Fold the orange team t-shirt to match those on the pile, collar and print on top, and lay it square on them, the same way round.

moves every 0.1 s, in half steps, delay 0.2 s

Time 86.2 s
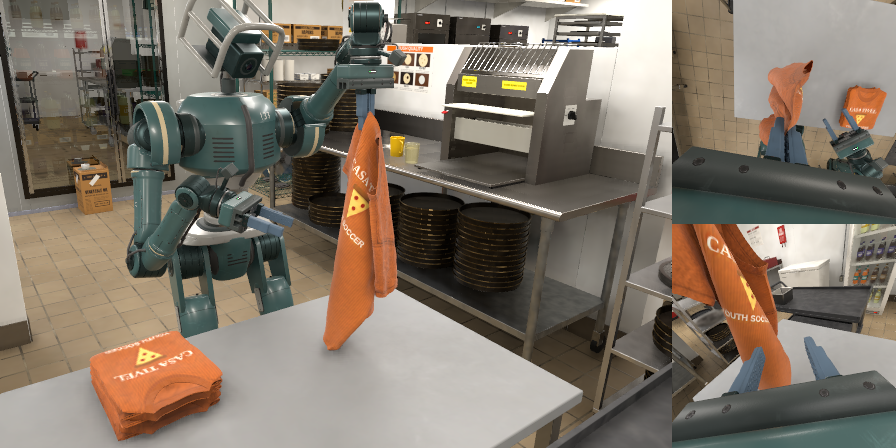C519 R479592516594526477476500403056e387632562 L518542533503600496414501448002e516508607

hold
hold
hold
hold
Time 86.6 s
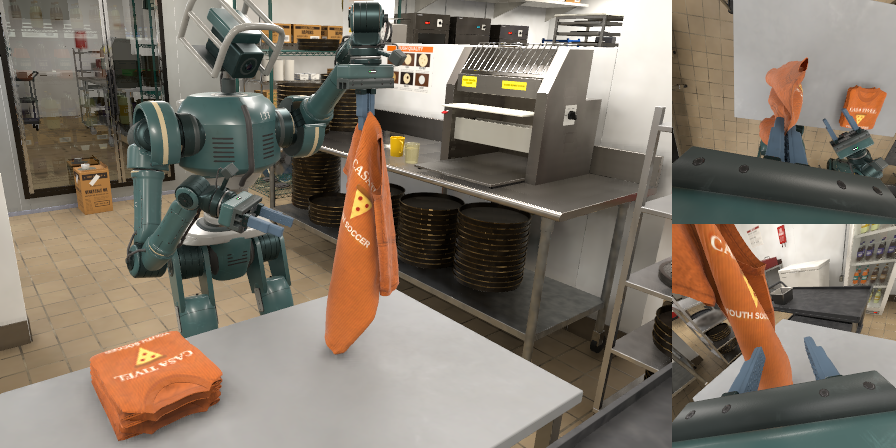C519 R479592516594526477476500403056e387632562 L518542533503600496414501448002e516508607

hold
hold
hold
hold
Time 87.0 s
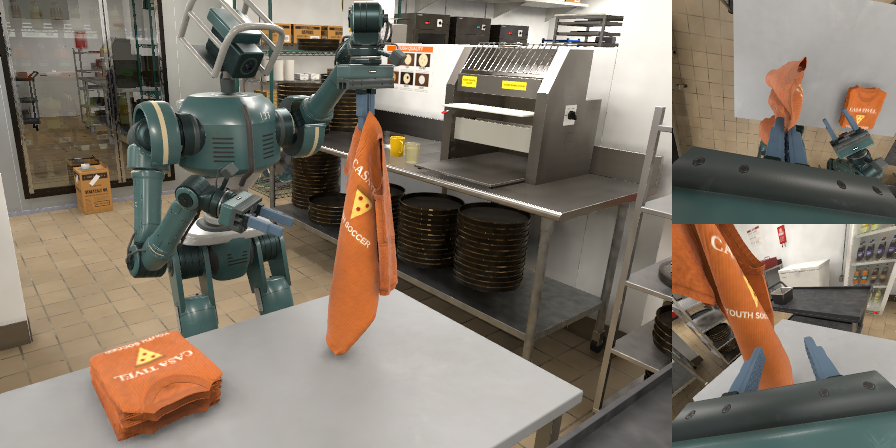C519 R479592516594526477476500403056e387632562 L518542533503600496414501448002e516508607

hold
hold
hold
hold
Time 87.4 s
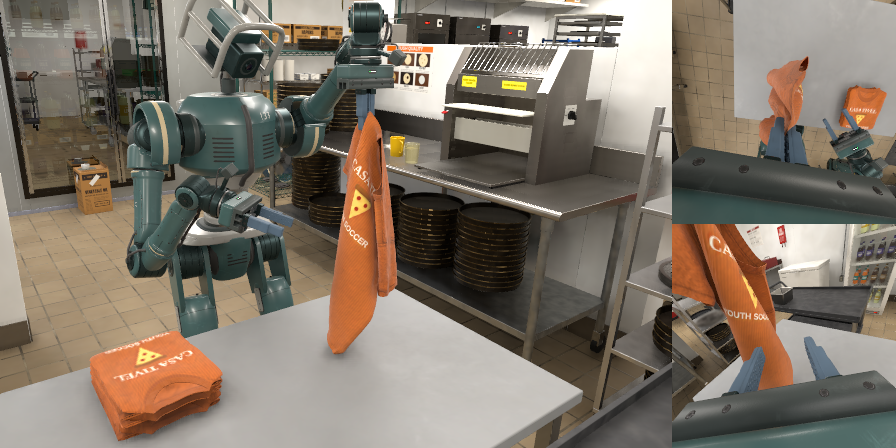C519 R479592516594526477476500403056e387632562 L518542533503600496414501448002e516508607

hold
hold
hold
hold
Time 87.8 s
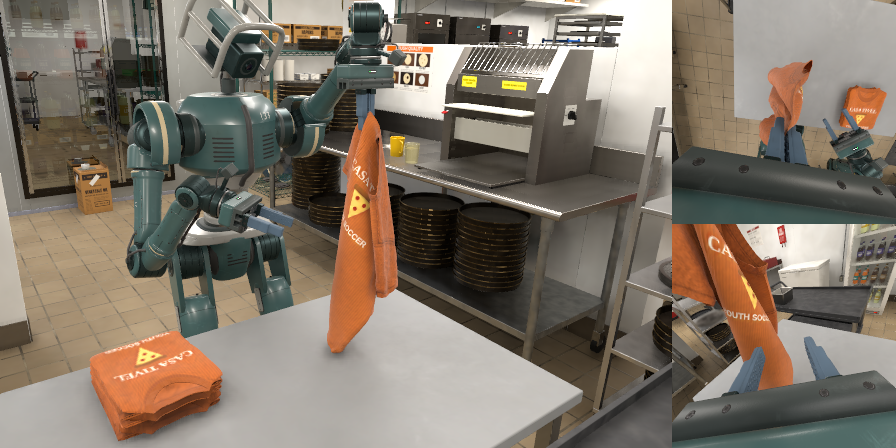C519 R479592516594526477476500403056e387632562 L518542533503600496414501448002e516508607

hold
hold
hold
hold
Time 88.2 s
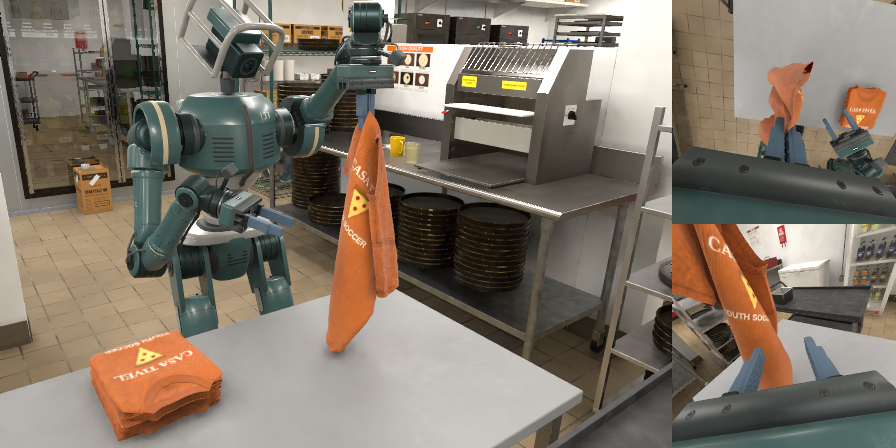C519 R479592516594526477476500403056e387632562 L518542533503600496414501448002e516508607

hold
hold
hold
hold
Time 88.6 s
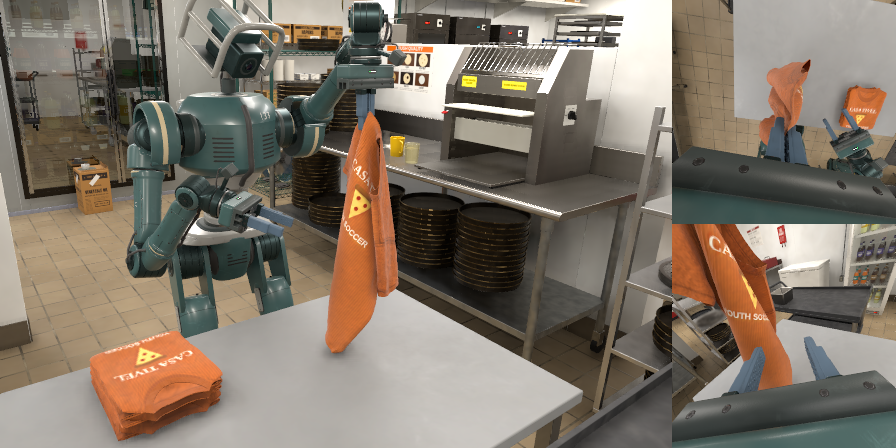C519 R479592516594526477476500403056e387632562 L518542533503600496414501448002e516508607

hold
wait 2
R499500502500498500500e506502505 L500500500500510500500
R499498504498496499500e513502510 L500498500501522498500
R499498504498496499500e514504511 L502498501500530497500
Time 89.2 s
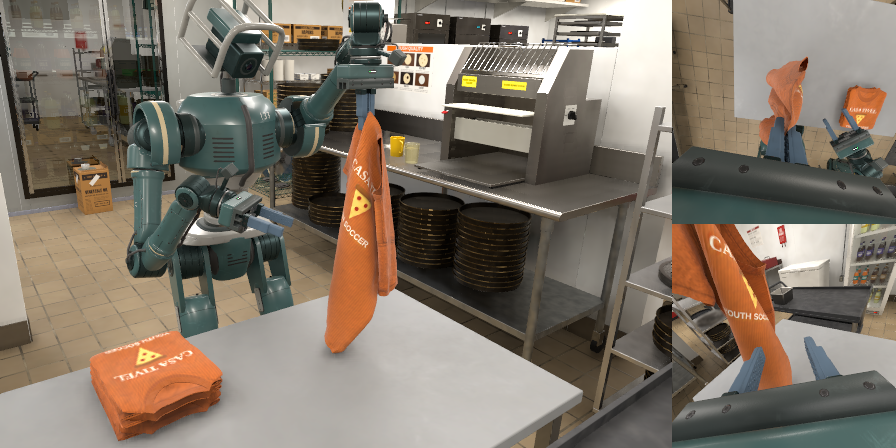C519 R479592516594526477476500403056e387632562 L518542533503600496414501448002e516508607

R499498504500496500500e513502510 L500498500500530497500
R499498504500496500500e508500503 L500498500501530498500
R499498504500496500500 L500498500501530498500
R499500504500496500500 L500498500500530497500
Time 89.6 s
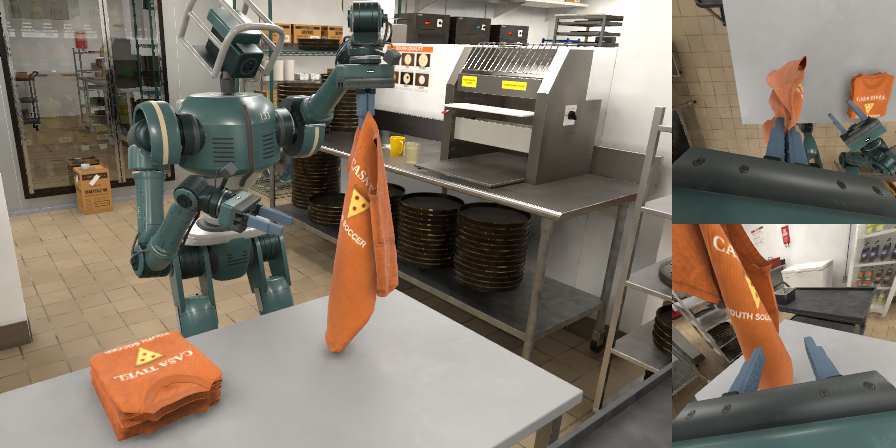C519 R479592517595526480479500402056e390632564 L518542533504600495406502466002e516508608

R499498504501494498500 L502496501500530497500
R499498504 L502496501501528498500e497498500
R499498504498496499500 L500498500501528498500
R498498506498496499500 L500498500501530498500
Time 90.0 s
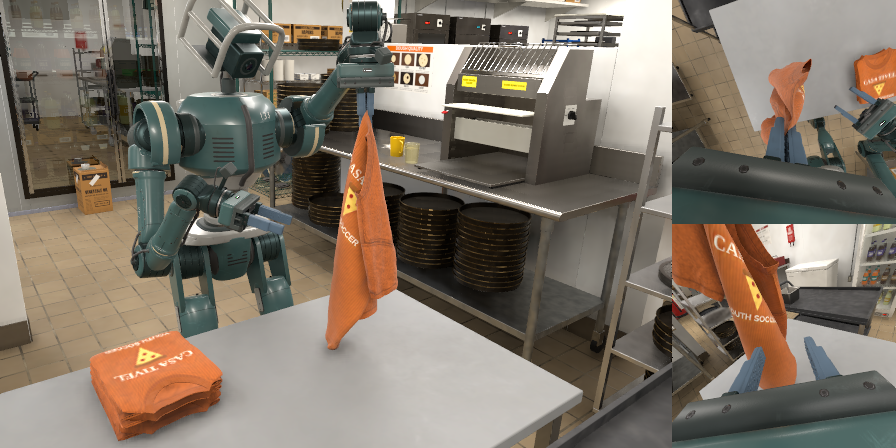C519 R479591518595525483483500402056e389632563 L518542533505600495401504487002e517509608

R499498504500496500500 L500498500500530497500
R499498504500494500500 L500498500500530497500
R499500504 L500498500501530498500
R498500503501496498500 L500498500501530498500
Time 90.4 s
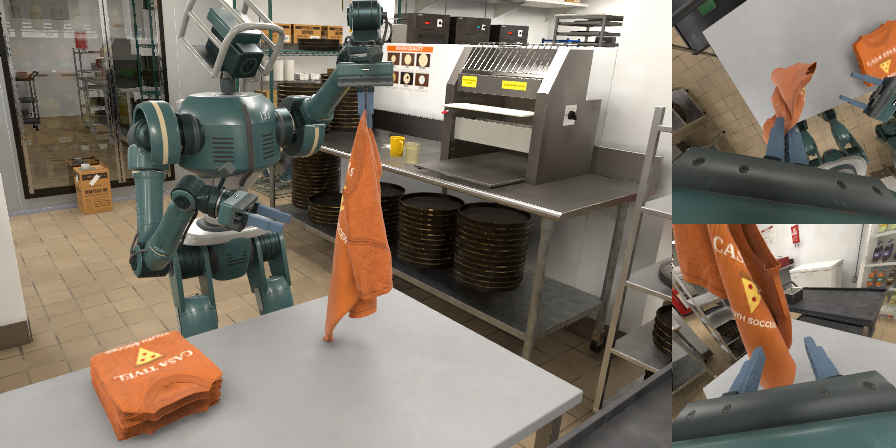C519 R478591519596525486485500401056e389632563 L519541533505600495401506509002e517509608

R499498504501496498500 L500498500501530498500
R499498504498496499500 L500498503501528498500e500496503
R499498504498496499500 L502498501500528497500
R498498503500494500500 L500498500500530497500
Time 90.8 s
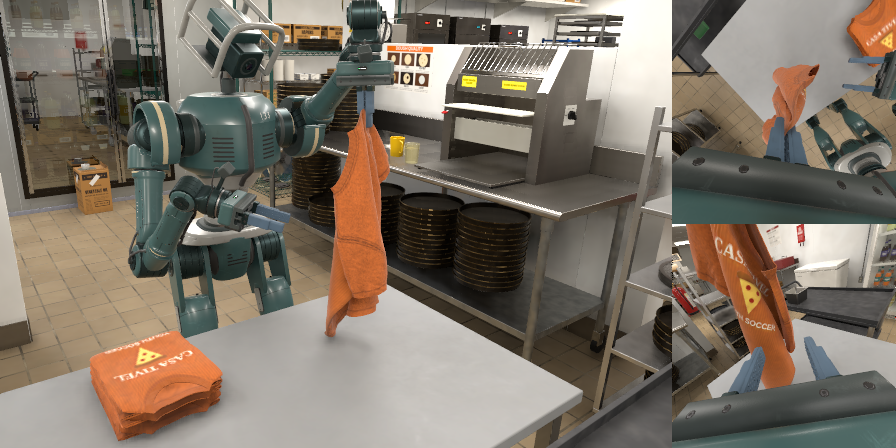C519 R478591520596524489489500401056e388632562 L519541533505600494405507531002e518510608

R498498503 L500498500501530498500
R499498504501496498500 L500498500501530498500
R499498504501496498500 L500498500501530498500
R499498504498496499500 L499498502500528497500
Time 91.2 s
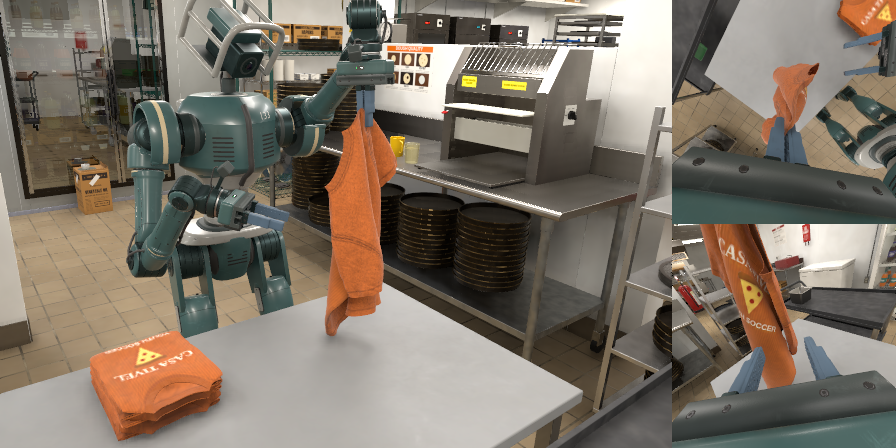C519 R478590521597524492492500400056e388631562 L519540533506600493414508550002e518510608

R499498504498494499500 L500498500500528497500
R499500504 L500496500501530498500
R499500504500496500500 L500498500501530498500e497498500
R498498506501496498500 L500498500500530497500
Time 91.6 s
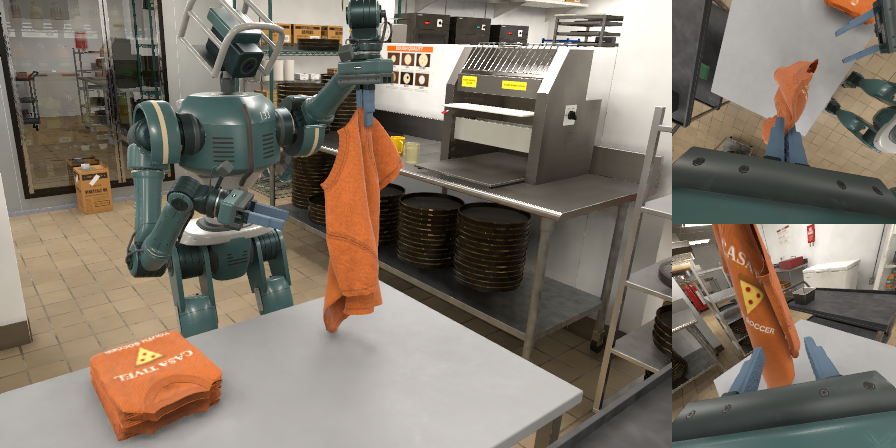C519 R478590522597523496496500400056e387631561 L519540534506600493427510567002e519510608

R499498504501496498500 L499498502500530497500
R499498504500496500500 L502496501501530498500
R499498504500494500500 L500498500501528498500
R499498504 L500498500500528497500
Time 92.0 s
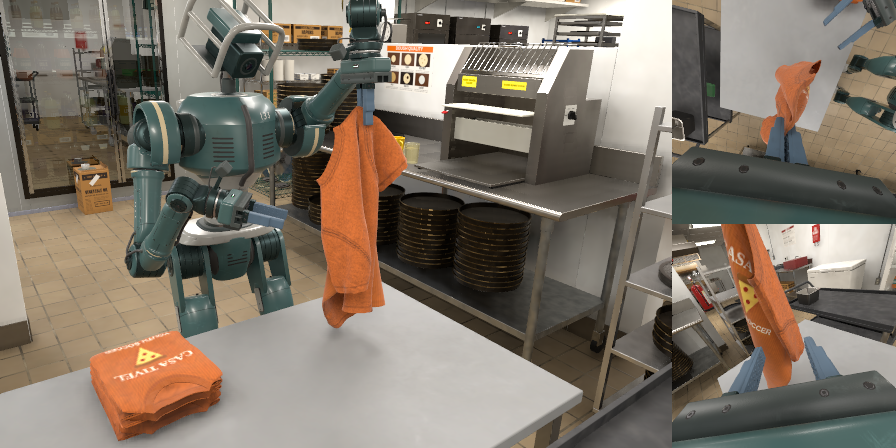C519 R477590523598522499499500400056e387631561 L519540534506599492444510582002e520510609

R498498503498496499500 L500498500500530497500
R498498506498494499500 L500498500501530498500
R499500504 L500500500501526498500
L500500500501516498500
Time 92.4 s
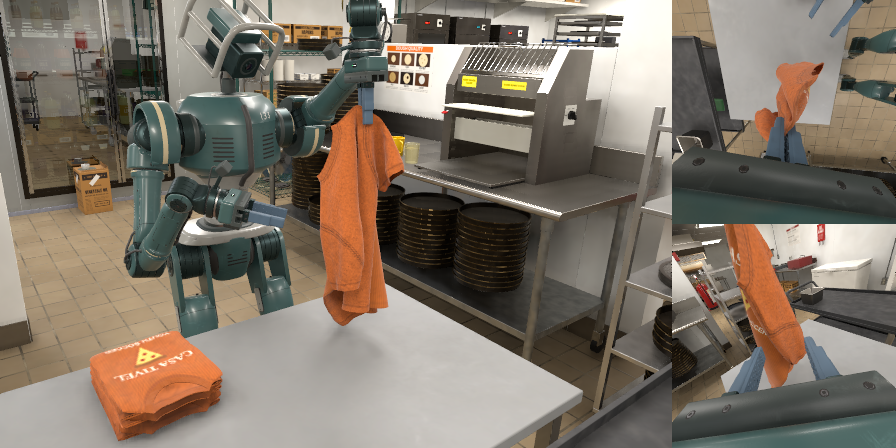C519 R477589523598521502502500400056e387631560 L519539534506599491463511592002e521511609

hold
L499498502500502500500
hold
hold
